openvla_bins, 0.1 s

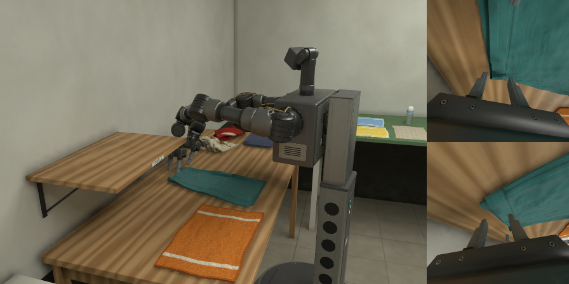R -155 105 1982, -32 94 -16, 80 17 -58, 45. L -202 143 1863, -12 99 12, 80 17 -57, 44. Base. Camera 765, -2 -95 -31

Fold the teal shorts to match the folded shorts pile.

128 128 128 128 128 128 105 128 128 128 128 128 128 102 128 128 128
